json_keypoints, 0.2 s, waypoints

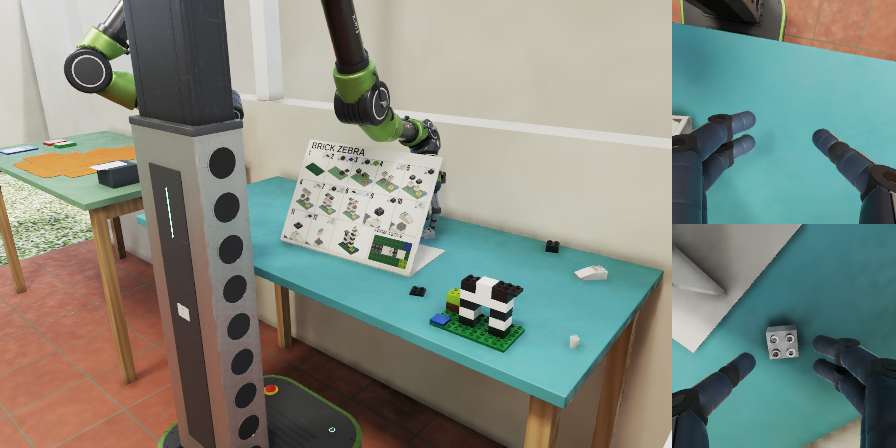R 493 -202 54, 0 0 -100, 56 83 0, 50, tips 0 -34 145, 12 33 147, -12 33 147. L 131 270 153, -1 0 -100, -8 100 0, 50, tips 0 34 145, 12 -33 146, -12 -33 146. Base. Camera -718 -1000 581, 68 65 -35, 68 -73 -2
{"right": {"points": [492.8, -202.0, 174.4, 473.7, -231.3, 54.5, 512.7, -173.6, 54.4], "thumb": [0.0, -33.9, 145.5], "index": [11.5, 32.8, 146.6], "middle": [-11.5, 32.8, 146.6]}, "left": {"points": [132.1, 270.2, 272.7, 128.6, 305.1, 152.8, 133.9, 235.7, 152.7], "thumb": [0.0, 33.9, 145.3], "index": [11.5, -32.7, 146.4], "middle": [-11.5, -32.7, 146.4]}, "base": [0.0, 0.0, 0.000]}

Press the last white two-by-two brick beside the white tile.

{"right": {"points": [491.8, -203.0, 160.0, 475.2, -228.6, 40.0, 509.1, -178.4, 39.9], "thumb": [0.0, -28.9, 145.5], "index": [11.5, 27.8, 146.6], "middle": [-11.5, 27.8, 146.6]}, "left": {"points": [132.1, 270.3, 272.7, 128.7, 305.2, 152.8, 134.0, 235.8, 152.6], "thumb": [0.0, 34.2, 145.4], "index": [11.5, -32.6, 146.5], "middle": [-11.5, -32.6, 146.5]}, "base": [0.1, 0.1, 0.000]}
